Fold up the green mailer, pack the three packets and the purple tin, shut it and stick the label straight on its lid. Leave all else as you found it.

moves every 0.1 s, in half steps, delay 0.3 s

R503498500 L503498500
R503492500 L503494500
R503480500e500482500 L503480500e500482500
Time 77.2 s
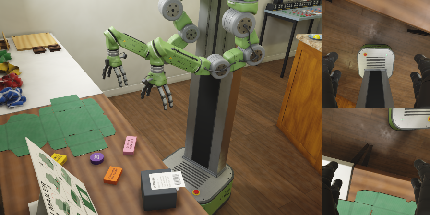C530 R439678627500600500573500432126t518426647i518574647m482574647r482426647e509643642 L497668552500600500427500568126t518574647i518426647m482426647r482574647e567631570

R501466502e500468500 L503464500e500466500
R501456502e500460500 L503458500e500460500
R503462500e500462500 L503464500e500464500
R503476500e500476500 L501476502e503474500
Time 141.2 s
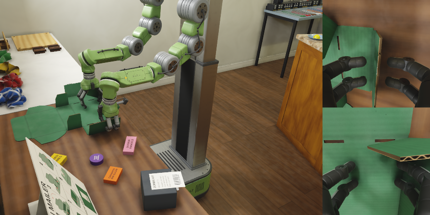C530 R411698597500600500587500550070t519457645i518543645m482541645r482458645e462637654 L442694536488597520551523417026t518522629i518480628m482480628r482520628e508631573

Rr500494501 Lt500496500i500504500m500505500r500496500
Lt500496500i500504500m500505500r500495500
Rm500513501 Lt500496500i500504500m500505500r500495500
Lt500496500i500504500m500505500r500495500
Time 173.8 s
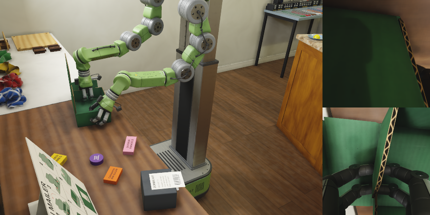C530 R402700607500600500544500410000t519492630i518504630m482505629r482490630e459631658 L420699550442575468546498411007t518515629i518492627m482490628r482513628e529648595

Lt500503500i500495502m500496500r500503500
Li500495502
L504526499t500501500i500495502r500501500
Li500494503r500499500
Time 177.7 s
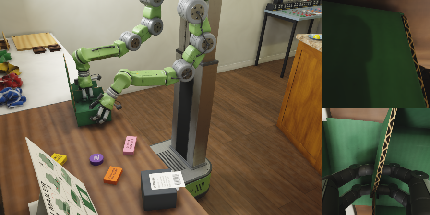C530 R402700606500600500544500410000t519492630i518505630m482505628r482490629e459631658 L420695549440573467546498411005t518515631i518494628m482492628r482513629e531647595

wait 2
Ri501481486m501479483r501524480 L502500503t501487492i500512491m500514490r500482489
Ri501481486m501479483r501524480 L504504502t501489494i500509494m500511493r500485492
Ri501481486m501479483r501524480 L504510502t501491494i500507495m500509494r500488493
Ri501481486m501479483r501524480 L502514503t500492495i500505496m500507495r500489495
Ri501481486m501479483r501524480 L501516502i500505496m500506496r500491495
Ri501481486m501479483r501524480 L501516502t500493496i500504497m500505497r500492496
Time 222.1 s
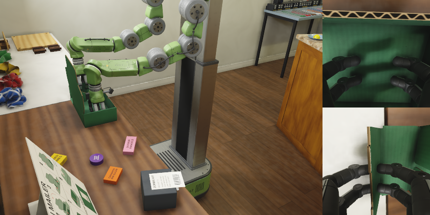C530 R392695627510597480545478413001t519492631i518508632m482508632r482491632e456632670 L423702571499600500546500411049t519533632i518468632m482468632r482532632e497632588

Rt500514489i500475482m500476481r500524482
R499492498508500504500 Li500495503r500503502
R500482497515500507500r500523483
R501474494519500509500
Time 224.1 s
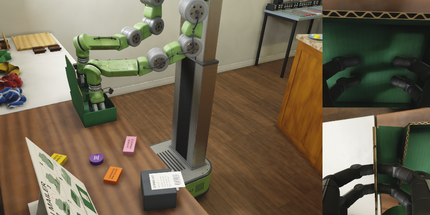C530 R398679617489597522544525414000t519493630i518508631m482507631r482493631e460625656 L423702571499600500545500411049t519532632i518468632m482467632r482533632e497632588

R488500521483498490500t500498499m500502499r500498498
R488494518483500490500t500494500i500505499m500506499r500494499 Lt500502501i500492504r500506503
R491476514484500492500t500489502i500510500m500511500r500489500
R491458511487500492500t500498501i500502500m500502500r500497500
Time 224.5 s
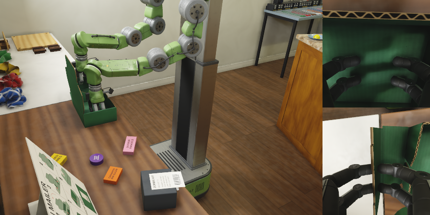C530 R395679621494599512545513412003t519491630i518510631m482510631r482491631e459626661 L423702571499600500545500411049t519533632i518468632m482467632r482533632e497632588

R491456519483500490500t500496500i500505500m500504500r500495500 Li500491504
R489464525479500488500t500492500i500508500m500508500r500492500
R486480532474500484500t500485501i500514500m500514500r500486500
R484498536470500482500t500486502i500514501m500514501r500486501
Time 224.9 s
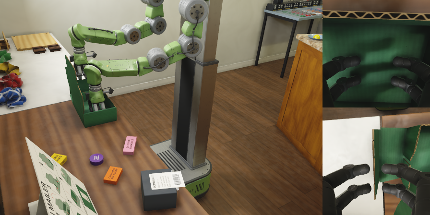C530 R394672625500600499546500411015t519484631i518516631m482516631r482484631e458622665 L423702571499600500545501411049t519533632i518468632m482467632r482533632e497632588

R485508533468500483500i500510501 Li500490504
R485512528468500483500t500497500
R490516520467500482500 Lm500493504
R493518510467500482500 Lr500506504
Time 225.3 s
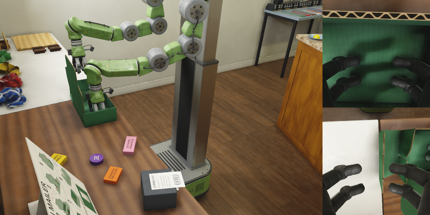C530 R391670631511597478544475414047t519468632i518531632m482531632r482469631e455621671 L423702571499600500545501411049t519533632i518468632m482467632r482533632e497632588

R496520505468500483500
R498524501468500483500 Lt499502501i500489504
R497526500468500483500
R499528498468500483500
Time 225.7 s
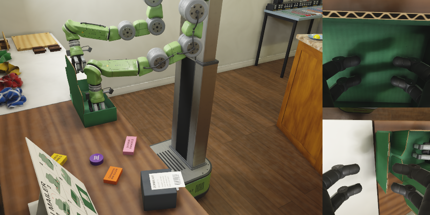C530 R390673634524586455539449423049t519467632i518533632m482532632r482467632e451622676 L423702571499600500545501411049t519533632i518468632m482467632r482533632e498632588

R499528498467500485500 Li500489504
R499528498467502485500 Lm500493503r500507503
R499528498468502483500 Lt500501501
R499532496471500484500
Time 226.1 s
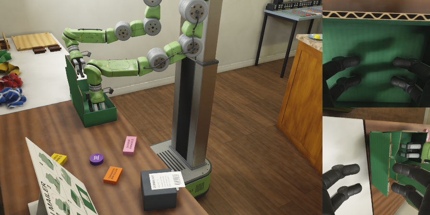C530 R390678633534569436532427439049t519467632i518533632m482532632r482467632e445624680 L423702571499600500545501411050t518533632i518467632m482467632r482533632e498632588

R501550492481500491500
R507564485 Li500488504
R516546471500502500500e502516496 Lt501501501e501522502
R523518456
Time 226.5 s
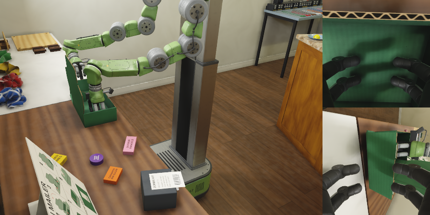C530 R391685632540550423523413456049t519467632i518533632m482532632r482467632e437626682 L423702571499600500545500411050t518533632i518467632m482467632r482533632e498632588

R525504452
R523502454t500499500 Lt500500501
R522500455m500501500 Lr500507504
R521496458t499499500
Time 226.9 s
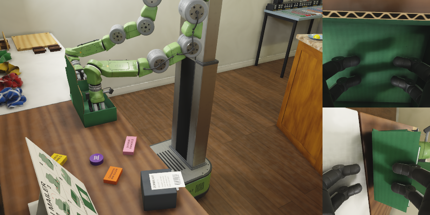C530 R395691625539550423523413456049t519468632i518533632m482532632r482467632e440629679 L423702571499600500545501411050t519533632i518467632m482467632r482533632e498634588

R515486467 Lr500508504
R511478475501500502500
R509478479512500506500
R509482479524500512500t501500500
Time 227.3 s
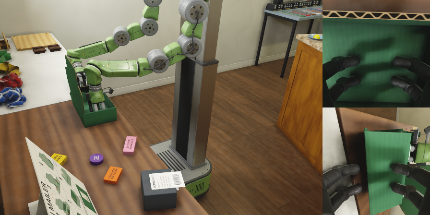C530 R399689617539550423523414455050t518467632i518533632m482533632r482467632e445630676 L423702571499600500545500411050t519533632i518467632m482467632r482533632e498633588

R511484477531500515500
R511486477531500515500t501500501i500501501m500501501r500500501
R511490475531500515500
R510492473531500515500t500500501i500502501m500500501r500500501
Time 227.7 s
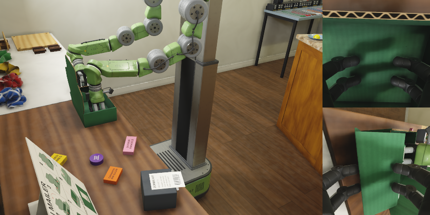C530 R401685612535564432529423443050t519467632i518533632m482533632r482466632e452629674 L423702571499600500545500411050t519533632i518467632m482467632r482533632e498633588

R513494471531498515500i500501501r500501501
R515496467531500515500t499500501i500502502m500501502r500499503
R516502461531500515500i500501502
R518510460529500513500i500496497m500497497r500501500 Li500489505r500509504
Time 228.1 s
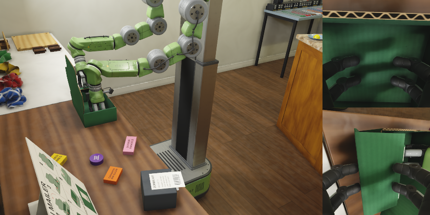C530 R404684608526582449537442427053t519466633i518534633m482534633r482465633e458627670 L423702571499600500545500411050t519533632i518467632m482467632r482533632e498633588

R512520472528500515500t500504498i500494498m500494498r500506498
R505532489525500514500t500512495i500483495m500484495r500518494
R499536498525500514500t500517493i500476492m500477492r500526490 Lr500509503
R498536501527500513500t500516494i500479492m500479492r500524491
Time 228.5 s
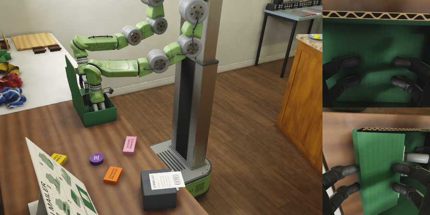C530 R407686601516593468543464417050t518467633i518532632m482532632r482466634e460626664 L423702571499600500545501411050t519533632i518467632m482467632r482533632e498633588

R500534497525500511500t500517494i500479489m500481490r500527487 Lm500493502r500509503
R502532496525498511500t500515496i500487493m500487494r500521491 Lt500499501
R500534500521498509500i500489494r500519492 Lr500507503
R495538506515500507500i500489495
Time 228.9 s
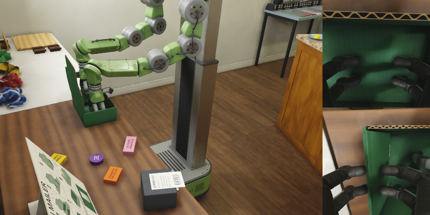C530 R405691604505599487544486412015t518481626i518511625m482511625r482481627e461626660 L422702571499600500545500411050t519534632i518468632m482467632r482535632e497633588

R488534501502500513500t501509497i500492497m500492497r500514495 Li500488504m500496502r500506503
R483528493492498520500t500504499i500496500m500496500r500508499
R478520486487498527500t500501501i500500503m500500502r500504501 Lm500498502r500506503
R476512483485500528500t500499502i500503503m500503503r500501501
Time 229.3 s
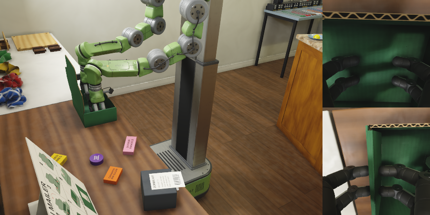C530 R404693605495600497545500411009t518486626i518511624m482510624r482485625e462627659 L423702571499600500545501411050t519532632i518466632m482464632r482534632e497633588

R474504482484500529500t500497502i500504503m500505503r500499502 Lm500499502r500505503
R478500484485498531500t500499501i500501500m500503501r500501500 Li500490504
R487500489485498531500t500506497i500491495m500494497r500509495 Lt499502501m500500502
R495502496485500531500t500512493i500483489m500485491r500517489 Lt499502500m500501501
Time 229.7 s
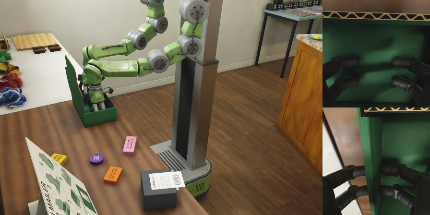C530 R400695603478597489545500411014t518484628i518514627m482512627r482484628e467632663 L423702571499600500545501411050t519532632i518466632m482464632r482534632e498633588

R497502500483500532500r500518489 Lr500504502
R499500498483498532500t500514494i500481490m500485492r500521488 Lm500501501r500504503
R500500500483498532500t500513496i500482491 Lm500502501r500503503
R500500500484500529500 Li500490503r500502503
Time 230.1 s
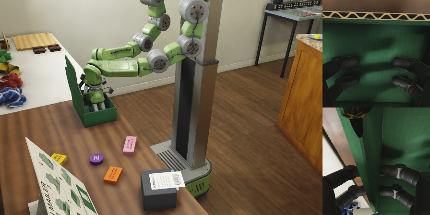C530 R397695602455586477545500411010t518486626i518512625m482510626r482486628e477638672 L422702571499600500545501411050t518533632i518467632m482465632r482535632e498633588

R502502499491500519500m500485489r500519486 Lt500501501m500502501
Lm500503501
Lr500501503
Lt501501501m500504501
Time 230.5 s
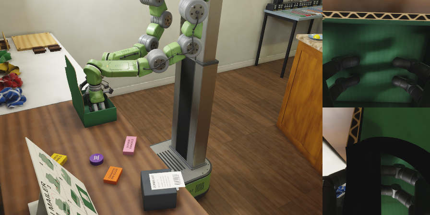C530 R397694602440574470545500411006t518488627i518510625m482509628r482488629e484641679 L422702571499600500546501411050t518533632i518467632m482465632r482535632e498633588

Lr500500503
Ri500485492r500519485
Lm500505501r500499503
hold
Rt500509496i500487494m500488491r500517486 Lm500505500
R499508496t500507498i500491496m500491493r500514488 Lr500498502
R499512496t500505499i500493498m500494495r500511490 Li500491504
R499518496t500503500i500495499m500496497r500509492
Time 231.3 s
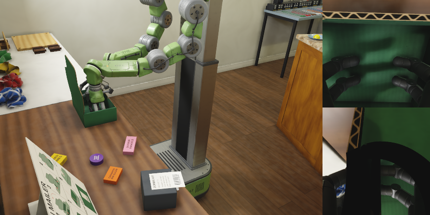C530 R397694602440574470545500411006t518488627i518510625m482509628r482488629e484641679 L422702571499600500546500411051t519533632i518466632m482467632r482535632e498633588

R500526497i500497500m500497498r500508493 Li500492504m500501500r500498502
R500530497t500502500i500498500m500499499 Lm500500501
R502534499t500502500i500498500m500499500r500507496 Lr500497502
R502534499i500499500r500504500 Lm500499500
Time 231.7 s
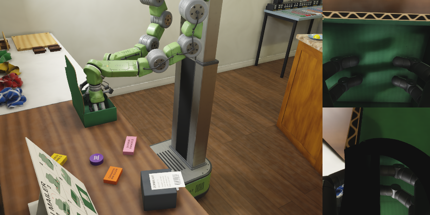C530 R397694602439573469545500411006t518487628i518510626m482509627r482487628e484642679 L422702571499600500546500411051t519533632i518466632m482469632r482535632e497633588

R502538499i500499501m500500501 Li500493504m500498500
R502540499
R502540499i500500501r500504500 Lt500502501m500498500r500496502
R500540500 Lm500498500
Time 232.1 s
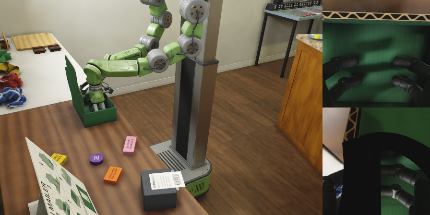C530 R397696601440574469546500411007t518487629i518509626m482509627r482486627e483642678 L423702571499600500546500411051t519533632i518466632m482469632r482535632e497633588

R500538500498500504500
R500538500m500501500 Li500494505m500498501r500496502
Rt500502499r500503499 Lr500496502
Rt500501500m500500499r500501500
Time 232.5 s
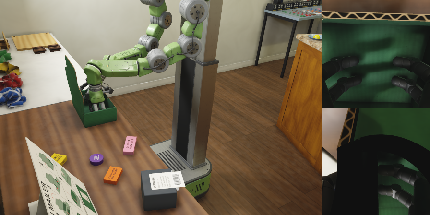C530 R397697601441575470546500411008t518486629i518509628m482509628r482485628e483642678 L423702571499600499546500411051t519533632i518466632m482467632r482534632e497633588

R498540501t500499500m500501500r500499500 Li500495504
Ri500502500
Rt500499500i500503500m500502501r500499500 Lt499501501i500495504
Rt500499499i500504500m500503500r500499499 Lr500496501
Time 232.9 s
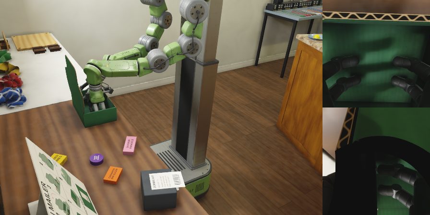C530 R397697601442575469546500411009t518484630i518509628m482510627r482484629e483642678 L423702571499600500546500411051t519533632i518466632m482467632r482534632e497633588

Rt500498499m500503500r500498499
Rr500499500 Lt500501501i500496504
Rt500499500r500499500
hold
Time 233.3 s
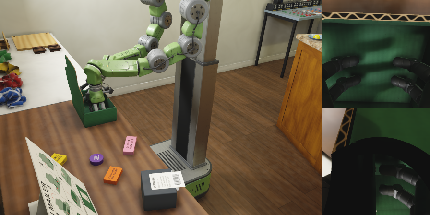C530 R397697601442576469547499412015t518482629i518513628m482512627r482481628e483642678 L423702571499600500546500411051t518533632i518466632m482467632r482533632e497633588

R496536505
R496538505 Li500497504
Rt500501500r500501500 Lt501501501
Lm500500499
Lr500498501
Li500497504
hold
R496534505t500498500i500504500m500504500r500498500 L508528501t500503503i500494507m500497504r500501504
R496518505t500495501i500507502m500508502r500494502 L508508501t500504506i500492509m500496506r500503507
R494500505499504508500t500497501i500506502m500506502r500495502 L508484501i500491510r500504508
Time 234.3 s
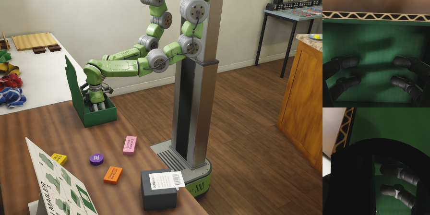C530 R398698601443576469547499412016t518481629i518514628m482513628r482481628e483642678 L423702571499600500546500411051t519533632i518466632m482467631r482533632e497633588

R492478503503504498500t500497501i500506502m500507502r500496501 L507462500t499503503i500490508r500505506
R494460502506502488500i500505501r500499500 L503446500t500500499i500493503r500503501
R500466503506500491500m500503501 L503458500t500499498i500503497r500500498
Rr500501501 Lt500499500i500506495r500500497
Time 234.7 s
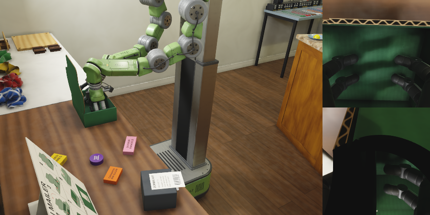C530 R397696601444578471546500411027t518477630i518520630m482521629r482476630e482641677 L423698571500600501546500411063t519537638i518458642m482462637r482537640e498632588

R504498502500500500500 Lr500500498
R501500502 L500500500
hold
hold
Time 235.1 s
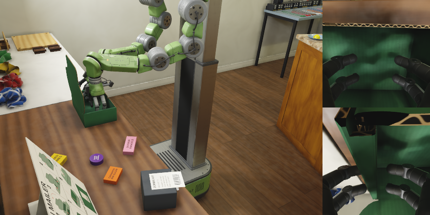C530 R397691601448581473546500411032t518476630i518524630m482523630r482476631e481639676 L424692571500600500546500411058t518537637i518462638m482463637r482537638e499630589

hold
R511482505504500492500t500498500i500502500m500502500r500498499 L507476493t500497496i500504495m500504495r500496495
R519462509509500481500 L512450482500498500500t500496497i500504499m500504499r500496499
R522448514513502473500i500501501r500498500 L521438468500494500500t500492499i500513497m500514497r500487497
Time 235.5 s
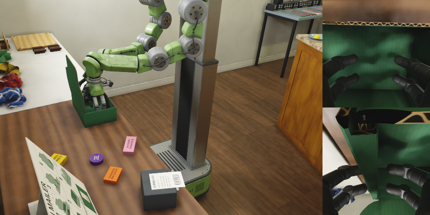C530 R396692601448581473546500411032t518476630i518524630m482523630r482476631e481639676 L423692571500600500546500411058t518536638i518463638m482463637r482537637e499630589

R523442518515502469500t500498500i500502500m500503500r500497500 L530442456501488502500t500500499i500501497m500501497r500499497
R514448527512508469500t500493501i500507501m500508501r500492501 L536462444502476503500t500499499i500502498m500503498r500498498
R506464535507518473500i500507502r500493502 L542484438504468502500t500495498i500509496m500509496r500491496
R496480545501526477500m500505501 L543494437504464502500t500501498i500497499m500497499r500503499
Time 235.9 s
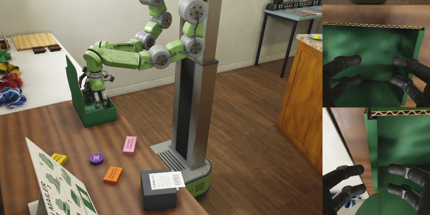C530 R401682604462590480545500411036t518474630i518526631m482526630r482474630e478633673 L427680564499600500550501413043t518530635i518472634m482472634r482528634e501626587

R489490553499532481500 L543496437502464503500m500494500
R485498558497534482500i500501500r500499500 L544498438504464505500
R484500561496534484500 L543498437504464505500
R483498559496534484500e487496507 L545498436502462503500
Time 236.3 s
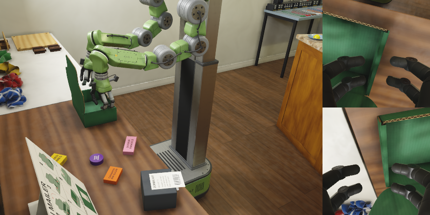C530 R401677614475596487528494404049t518467631i518532632m482533632r482468632e474628672 L436678550496600503570505429045t518531632i518470632m482471632r482529632e507626583

R485500558497534482500e484500504 L544496438502464503500
R482500557497534482500e481498504 L540496442502468503500
R482500557497532485500 L536498447502470503500
R484498553497530485500 L530498459501476502500
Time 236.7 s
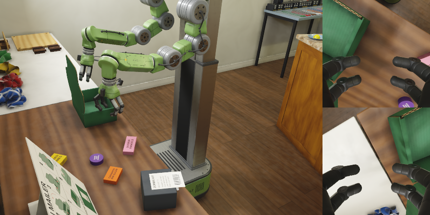C530 R397677626485598489502489401050t518467631i518533632m482533632r482467632e472627673 L445677536491600504587509451049t518533632i518467632m482467632r482532632e512626579

R488500548498528487500e482498506 L523498471501482502500
R491498539497522490500e485502503 L514498485
R494498529499516491500e488498504
R497498517e491496501
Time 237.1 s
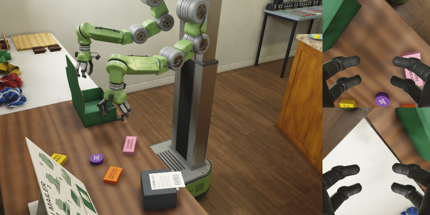C530 R394677638493599489478487403050t518467631i518533632m482533632r482467632e468626675 L451677527488599504594512468049t518533632i518467632m482467632r482533632e514625577

hold
hold
hold
hold
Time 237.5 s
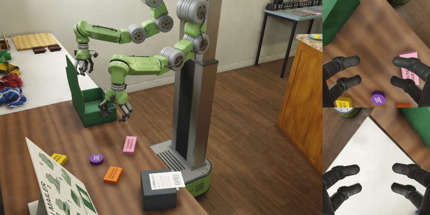C530 R393677642497599488470488405050t518467631i518533632m482533632r482467632e467626676 L452677526489599504594512469049t518533632i518467632m482467632r482533632e515626577

hold
L501498502
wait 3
B503503499
B511512495
B521524491
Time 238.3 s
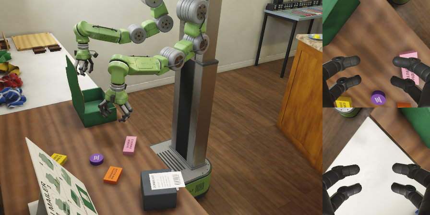C530 R393677642496599488470488405050t518467631i518533632m482533632r482467632e467626675 L452677526489599504594512469049t518533632i518467632m482467632r482533632e515625577

B528532488
B530532488
B525526490
B513515494
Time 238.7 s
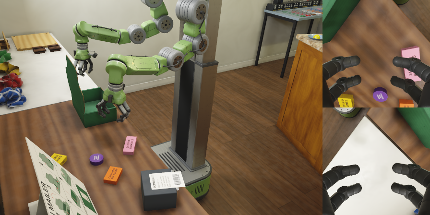C530 R391677637496599488469487406050t518467631i518533632m482533632r482467632e465626665 L448676521488599503594512467049t518533632i518467632m482467632r482533632e510625565

hold
hold
hold
hold
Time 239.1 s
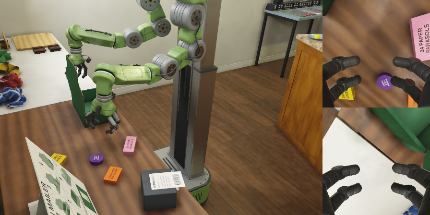C530 R387677624496599490466489406050t518467631i518533632m482533632r482467632e464626657 L441679506489599506593512465049t518533632i518467632m482467632r482533632e507625556

hold
hold
hold
hold
